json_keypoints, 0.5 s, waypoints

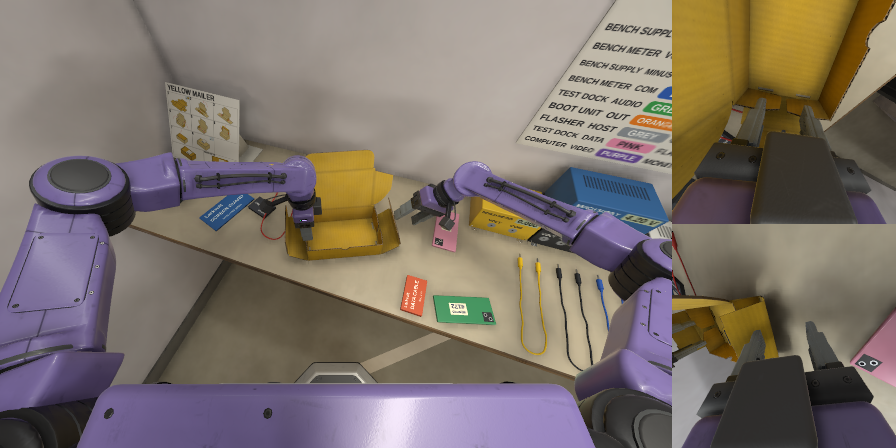R 563 -212 67, 10 51 -85, 8 -86 -51, 60. L 520 82 73, 1 0 -100, -100 -10 0, 50. Base. Head 0 56. Camera 119 -1 686, 56 0 -83, 0 -100 0
{"right": {"points": [550.7, -273.6, 169.3, 559.5, -177.8, 87.3, 565.6, -246.4, 46.7]}, "left": {"points": [519.8, 81.8, 193.1, 485.4, 78.1, 72.9, 555.4, 85.0, 73.2]}, "base": [0.0, 0.0, 0.000], "head": [-0.001, 0.978]}

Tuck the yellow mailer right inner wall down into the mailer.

{"right": {"points": [522.0, -217.8, 157.0, 566.3, -116.7, 95.2, 571.6, -180.2, 46.9]}, "left": {"points": [520.4, 82.7, 186.8, 485.1, 78.5, 66.8, 555.3, 85.7, 66.7]}, "head": [-0.003, 0.977]}
